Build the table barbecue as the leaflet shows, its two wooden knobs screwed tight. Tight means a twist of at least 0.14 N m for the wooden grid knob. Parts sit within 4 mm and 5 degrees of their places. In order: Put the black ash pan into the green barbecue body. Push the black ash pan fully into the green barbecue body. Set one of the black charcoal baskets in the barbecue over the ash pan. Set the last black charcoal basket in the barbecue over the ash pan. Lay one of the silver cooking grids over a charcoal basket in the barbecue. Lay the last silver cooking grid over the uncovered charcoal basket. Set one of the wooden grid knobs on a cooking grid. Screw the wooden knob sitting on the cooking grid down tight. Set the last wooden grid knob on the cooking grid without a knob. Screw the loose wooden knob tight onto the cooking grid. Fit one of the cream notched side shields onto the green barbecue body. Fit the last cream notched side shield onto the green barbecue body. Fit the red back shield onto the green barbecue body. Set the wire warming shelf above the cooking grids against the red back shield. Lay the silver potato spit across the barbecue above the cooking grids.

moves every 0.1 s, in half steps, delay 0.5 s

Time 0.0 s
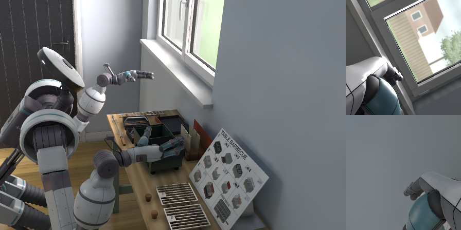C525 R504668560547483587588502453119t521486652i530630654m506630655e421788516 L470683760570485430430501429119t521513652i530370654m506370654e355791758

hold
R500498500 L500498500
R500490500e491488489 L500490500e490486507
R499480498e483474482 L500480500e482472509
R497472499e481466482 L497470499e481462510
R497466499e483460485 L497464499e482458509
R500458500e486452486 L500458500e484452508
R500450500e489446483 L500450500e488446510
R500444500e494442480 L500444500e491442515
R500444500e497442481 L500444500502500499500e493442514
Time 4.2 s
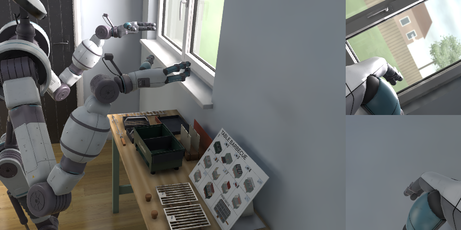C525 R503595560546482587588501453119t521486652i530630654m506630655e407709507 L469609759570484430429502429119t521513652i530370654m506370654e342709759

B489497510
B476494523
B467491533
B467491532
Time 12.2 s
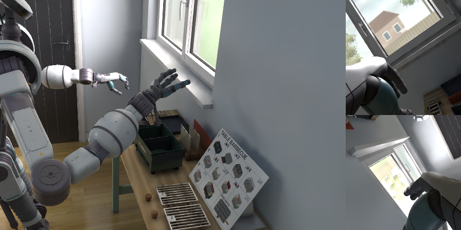C525 R519633618587465536463503593119t521486652i530630654m506630655e419675484 L437717788556579526429562466036t522470653i530414655m506414654e274693756

R517610453535518568500e498456479
R514610448533522565500e498460482
R511598445531524558500e497462485
R506594441530526552500e497464485
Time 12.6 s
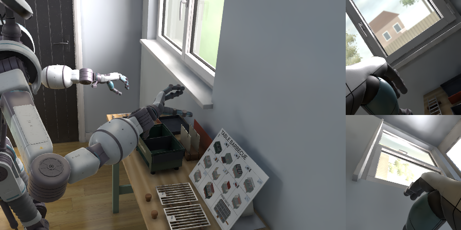C525 R525659614594510531476458587119t521486652i530630654m506630655e419667479 L437717788556579526429562466036t522470653i530414655m506414654e274693756

R503588438526526547500e496466486
R501582440525526541500e497470488
R504566440523528535500e498470489
R499568443519526533500e497478492 L499504498
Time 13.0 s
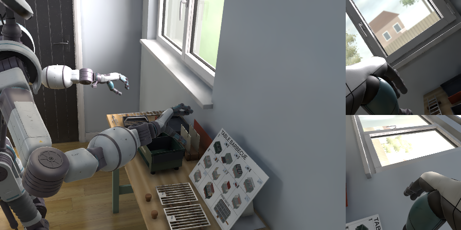C525 R528683605584547527513433573119t521486652i530630654m506630655e418659475 L438717788556579526429562467036t522470653i530414655m506414654e274693756

R499552448517524525500e493482490
R497546452514520522500e496484493
R497540459512518518500e498484494
R500526467509514513500
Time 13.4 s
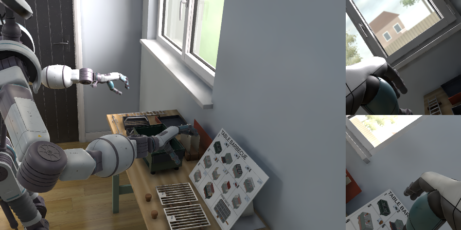C525 R528701592570567525548430554119t521486652i530630654m506630654e417652472 L438716788556579526429562467036t522470653i530414655m506414654e274693756

R498522475504512509500
R497514485502508506500
R498506494
hold
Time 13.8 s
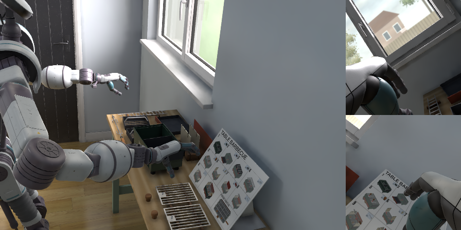C525 R528713581561576523567435536119t521486652i530630654m506630654e416649471 L437717788556579526429562466036t522470653i530414655m506414654e274693756

R500500500500500500500
hold
hold
Rt500503501i500497501m500496500 L516504495499500503500
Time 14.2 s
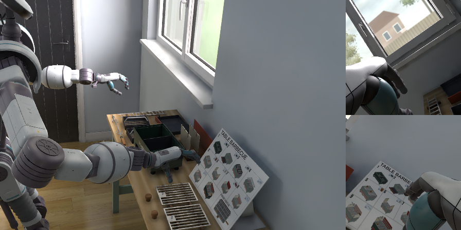C525 R527717577558579522574438528119t521486652i530630654m506630654e416647470 L437717788556579526429562466036t522470653i530414655m506414654e274693756

Rt500507501i500493501m500493500 L542508484499500506500
Rt500510501i500490501m500490500 L570514475498502508500
Rt500511500i500490500m500489500 L591520467495502511500
Rt500510500i500491500m500489500 L600522463494502513500
Rt500510500i500490500m500489500 L601526457493502514500
Rt500510500i500490500m500490500 L600528456492502517500
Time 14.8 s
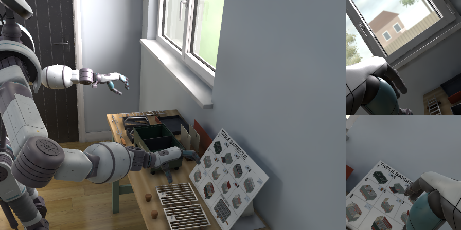C525 R527717577557579522574439528119t521486652i530630654m506630654e416647470 L438717788556579526429562466036t522470653i530414655m506414654e275693756

Rt500511500i500490500m500490500 L599532454492504517500
Rt500511500i500490500m500489500 L596536453492504517500
Rt500511500i500489500m500489500 L592544454492502517500
Rt500510500i500489500m500489500 L587550454494502516500
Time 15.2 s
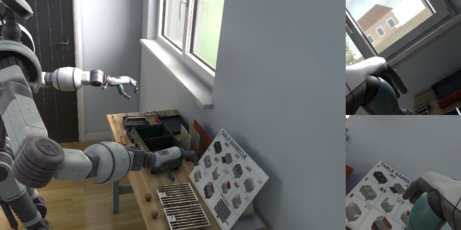C525 R527717577558579522574439528095t522500653i530615655m506616654e416647470 L455721781550584523424555466036t522470653i530414655m506414654e293697759

Rt500509500i500489500m500489500 L580556454493502514500e597512472
Rt500509500i500489500m500489500 L570558457494502513500
Rt500509500i500489500m500489500 L558552464497502509500
Rt500510500i500494500m500495500 L545548470497502507500
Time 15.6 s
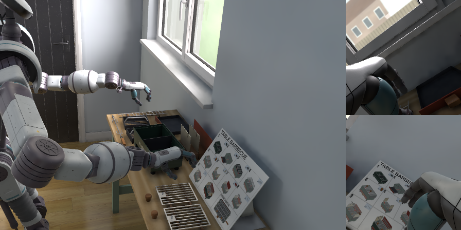C525 R527717577558579522574439528069t522513653i530602655m506602654e416647470 L476728772539590517417543465036t522470653i530414655m506414654e317702758

Rt500501500m500499500 L533538478498500504500
Rt500507498i500492498m500496499 L519522485499500503500
Rt500501500i500498500m500498500 L507510493
Ri500499500m500499500
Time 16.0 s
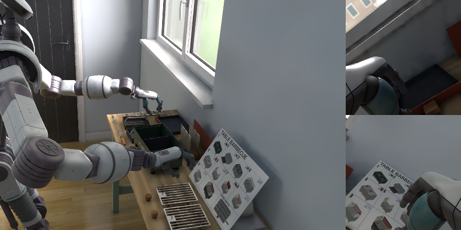C525 R527717576558579522574438528043t522525653i530588655m506588655e416647470 L492739762529595513412532464036t522470653i530414655m506414654e338705752

Rt500507499i500496499m500498499
Rt500501500i500501500m499500500
Rm500500501 L500510500
Rt500498501i500504501m500501501 L500524500497502499500
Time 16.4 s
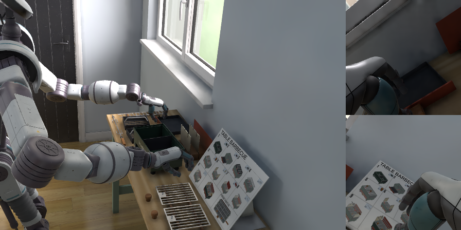C525 R527717576557579522574439528029t522533653i530580655m506582654e416647470 L499748757525596511411527465036t522470653i530414655m506414654e346707747

L499538498
L500538500
L502534499
L500528500
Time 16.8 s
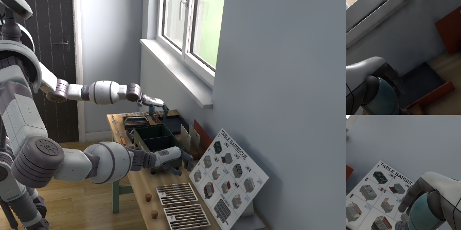C525 R527717577557579522574439528020t522538652i530576654m506580654e416647470 L500748756525596511411528465036t522470653i530414655m506414654e347707747

L500518500
hold
hold
hold
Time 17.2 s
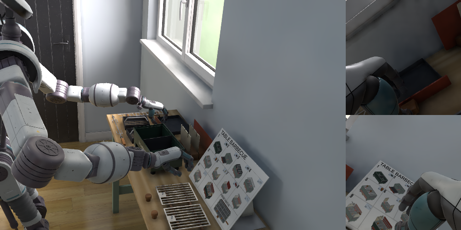C525 R527717577557579522574439528024t522536653i530580655m506581655e416647470 L500754756525596510410527465036t522470653i530414655m506414654e346709745

Li500502500m500502500
Li500505500m500505500
Li500505500m500505500
Li500505500m499500500
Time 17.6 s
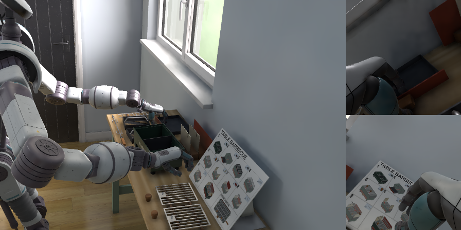C525 R527717577557579522574438528024t522536653i530580655m506581655e416647470 L500758756526596510410527465036t522470653i530414655m506414654e347710744

Lt500491499i500504499m500502499
Lt501478494i500511496m500506497
Lt503467489i500519493m501511496
R500500500 Lt503467489i500521493
Li499522493m501512496
Lm500512496
L500496500
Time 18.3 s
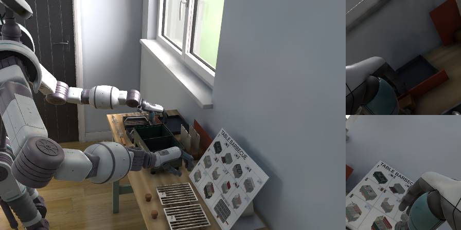C525 R527717577557579522574439528024t522536653i530580655m506581655e416647470 L500758756526596510410527465033t522470653i530418655m506417655e347710744

L500486500501500497500i500521493
L500472500
L500460500501500494500
L499456498503500493500
L497454499
L497454499503500493500
L498452501e493490514
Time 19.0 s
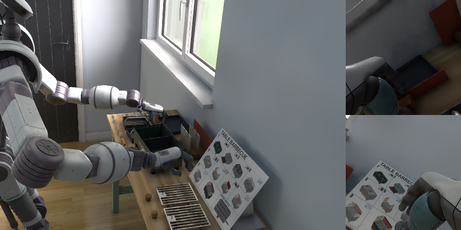C525 R527717576557579522574439528024t522536653i530580655m506581655e416647470 L500757756526596510410528465029t521467653i529418654m506418654e346710744

L499462498501500494500e492492513
L500474500502500496500
hold
hold
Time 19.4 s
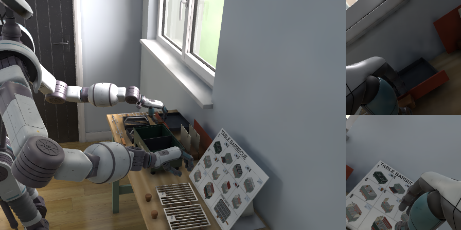C525 R527717577558579522574438528024t522536653i530580655m506581655e416647470 L500750756528595511411530465027t521466653i530419654m506418654e345709746

L500498500501500497500
hold
Le496482519
Le498462540
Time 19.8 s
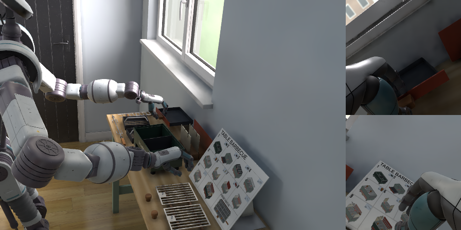C525 R527717577558579522574438528024t522536653i530580655m506581655e416647470 L500741756531594512412533466027t521466653i530419654m506418654e344707748

L500494500502500496500e498452547
L499498498e500452543
Le503452541
Le505452540
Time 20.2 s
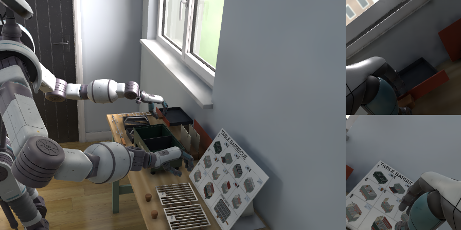C525 R527717577557579522574438528024t522536653i530580655m506581655e416647470 L500742756531594512412533466027t521466653i530419654m506418654e344707748

L494496499e503454537
L475488488499502496500e480472528
L452476474502502492500e453492519
L422472458503500491500
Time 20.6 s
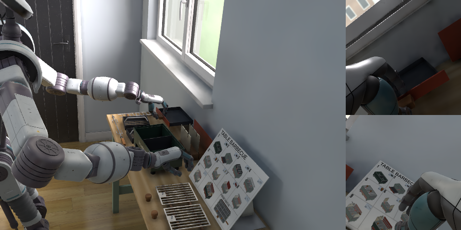C525 R527717577557579522574439528024t522536653i530580655m506581655e416647470 L500742756532594513412534466027t521466653i530419654m506418654e344698756

L406464449506500487500
L402460445508500483500
L400462444507500481500e402506505
L399464442508500480500e403502502
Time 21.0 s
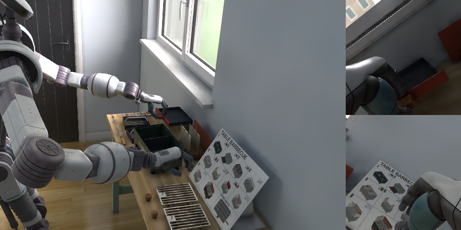C525 R528717577558579522574438528024t522536653i530580655m506581655e416647470 L498741755532594512413535466027t521466653i530419654m506418654e344690764

L399462445509500477500e401502496
L398464443511500476500e401506488
L398466443511500476500e404506485
L399470437511500476500e410506480
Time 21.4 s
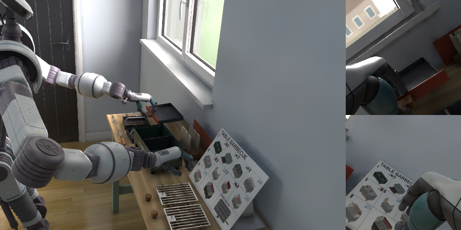C525 R527717577557579522574438528024t522536653i530580655m506581655e416647470 L481734746540590515416543467027t521466653i530419654m506418654e326691766

L404478431510500475500e415512472
L412490421511500476500e424524461
L421504413509500477500e435538449
L433518405508498480500e448554436
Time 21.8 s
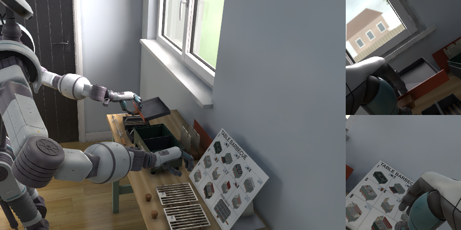C525 R527717577557579522574439528024t522536653i530580655m506581655e416647470 L460727735552583520423556470028t521466653i530419654m506418654e306692766

L444534400506498484500e460564425
L458542396506500487500e473568419
L467550395503500491500e482566418
L471552397e486560421
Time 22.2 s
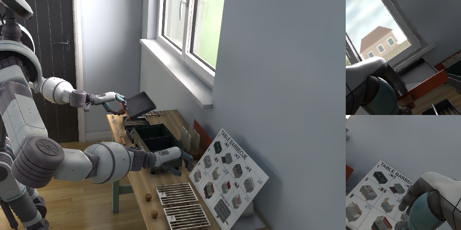C525 R527717577557579522574438528024t522536653i530580655m506581655e416647470 L441722721565572525433569474028t521466653i530419654m506418654e288693761

L472550396e491554422
L472548396499500503500
L471548397497500507500
L472548399495500511500
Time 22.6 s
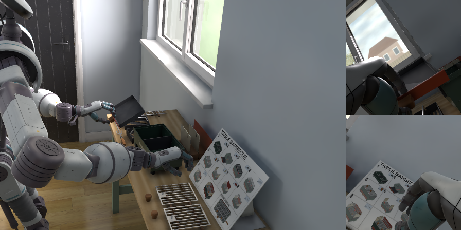C525 R527717577557579522574439528024t522536653i530580655m506581655e416647470 L429727701572563529441577477028t521466653i530419654m506418654e280705747

L473548398494500513500e498540425
L478546397494500513500e504538423
L483548398494500516500e506536419
L504546404494500516500e519538416
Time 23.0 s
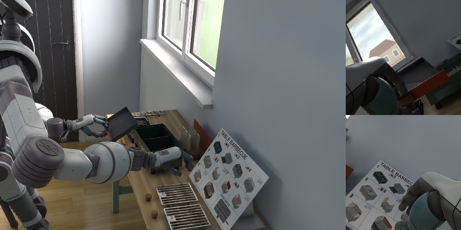C525 R527717577557579522574439528024t522536653i530580655m506581655e416647470 L424736682573562529443578477028t521466653i530419654m506418654e277717730

L527546410493500514500e546538429
L552536437492500513500t505469489m501512495e567536449
L569522466493502512500e570528464
L566512490496502508500e557520477
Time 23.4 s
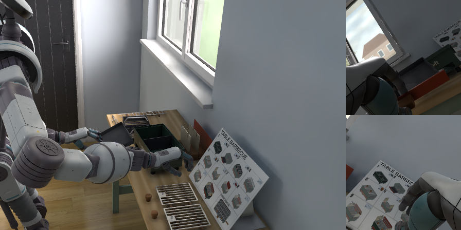C525 R527717576557579522574439528024t522536653i530580655m506581655e416647470 L418747661567569527436572474028t521466653i530419654m506418654e277726714

L553502504498500504500e544512487
L528498506
L509496503
hold
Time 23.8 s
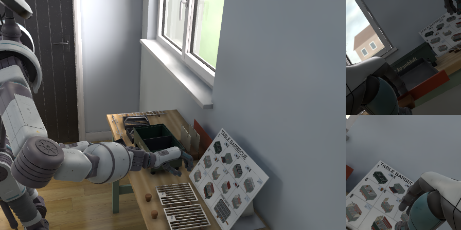C525 R527717576558579522574438528024t522536653i530580655m506581655e416647470 L420757641558577524428563470028t521466653i530419654m506418654e285734699

hold
hold
L503496501
L507496500502502499500
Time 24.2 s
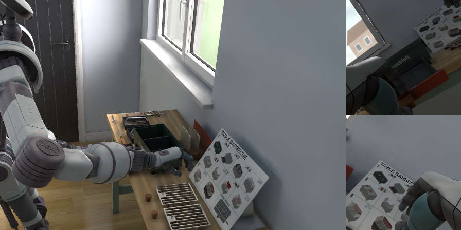C525 R527717577557579522574439528024t522536653i530580655m506581655e416647470 L432760639553582522424557469027t522466653i530419654m506418654e295737695

L510494501
L511494502
L511494502
L511494502503500498500
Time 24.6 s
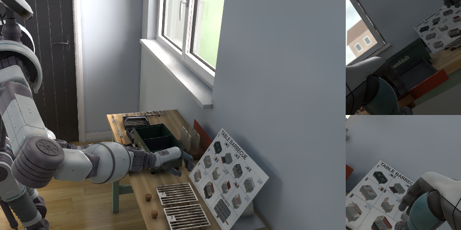C525 R527717577557579522574439528024t522536653i530580655m506581655e416647470 L433760639553582522424557469027t522466653i530419654m506418654e294737695

L508496502
L508500502
L507506503
L507506503t502469490
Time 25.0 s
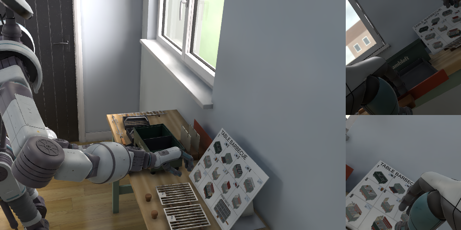C525 R527717577557579522574439528024t522536653i530580655m506581655e416647470 L434759639553582521424557469027t523466653i530419654m506418654e296737695

L507504503500502500500
L507498503
L507494503500500500500
L507492503498500501500
